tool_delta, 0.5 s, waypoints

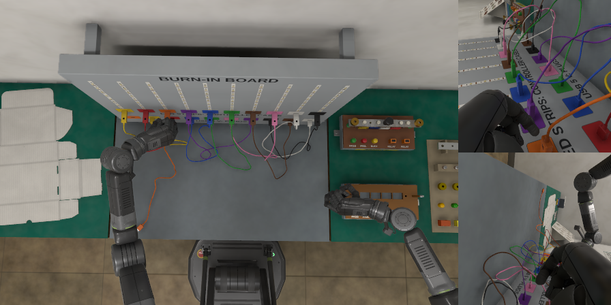R 355 1113 24, -33 59 74, -91 0 -41, 16, tips 17 25 106, 17 69 108, 7 44 74, -10 40 66, -21 39 60. L -199 1083 240, 4 60 80, -100 -3 8, 17, tips 16 -25 124, 15 -70 125, 6 -44 73, -10 -40 65, -21 -39 58. Base. Camera 1275, 1 99 13, 100 -1 0

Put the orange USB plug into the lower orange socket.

R500500500500500500501t500500500m500500500r500500500l501500501 L544542417500500500501t500499500i500500500m500500502r500500501l500500500 B500500500
